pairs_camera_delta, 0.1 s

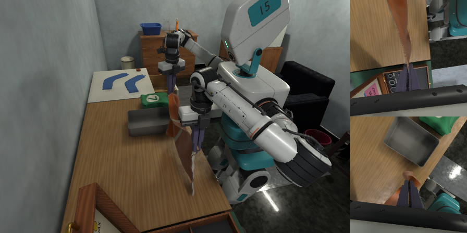R -23 -126 1004, -5 80 59, 80 -32 51, 4. L 74 109 685, -2 82 58, 97 -12 21, 3. Base. Camera 1592, 2 -81 -58

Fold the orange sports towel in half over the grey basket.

R: position x=+1 y=+0 z=+2 rotation rx=-0.9 ry=+6.6 rz=+3.6 grip=-1 | L: position x=+1 y=+1 z=+0 rotation rx=+0.0 ry=-0.1 rz=+0.0 grip=-3 | base forward=+0 left=+0 turn_left=+0.0
